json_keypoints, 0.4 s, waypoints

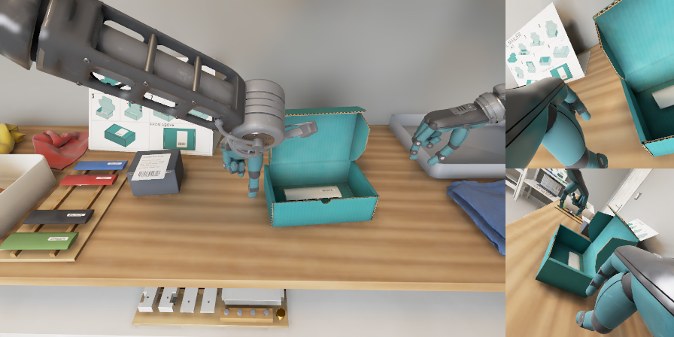R -136 -254 126, 14 21 -97, 55 79 26, 14, tips 15 27 124, 15 67 125, 7 43 74, -10 40 66. L -50 148 128, 5 -1 -100, -100 8 -5, 36, tips 15 -12 124, 15 -82 126, 6 -44 74, -10 -40 66. Base. Camera -486 324 471, 76 -33 -55, -41 -91 -1
{"right": {"points": [-153.7, -279.3, 242.3, -145.8, -267.0, 121.9, -127.0, -240.3, 130.7], "thumb": [15.1, 26.5, 124.3], "index": [15.2, 67.5, 125.5], "middle": [6.5, 43.2, 73.7], "ring": [-9.8, 40.2, 66.2]}, "left": {"points": [-55.3, 148.9, 247.4, -77.8, 150.4, 126.3, -21.9, 146.1, 128.9], "thumb": [15.2, -11.6, 124.2], "index": [14.6, -81.7, 125.6], "middle": [6.3, -43.7, 74.0], "ring": [-9.7, -40.2, 65.6]}, "base": [0.0, 0.0, 0.000]}

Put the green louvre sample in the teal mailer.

{"right": {"points": [-153.6, -279.3, 242.2, -145.8, -267.2, 121.9, -127.0, -240.4, 130.6], "thumb": [15.2, 26.4, 124.9], "index": [15.7, 67.6, 125.5], "middle": [6.5, 43.2, 73.9], "ring": [-9.8, 40.2, 66.3]}, "left": {"points": [-12.5, 287.5, 252.4, -36.1, 291.7, 131.6, 19.5, 284.2, 133.4], "thumb": [15.3, -11.2, 124.2], "index": [14.7, -81.1, 125.6], "middle": [6.3, -43.7, 73.3], "ring": [-9.8, -40.2, 65.8]}}
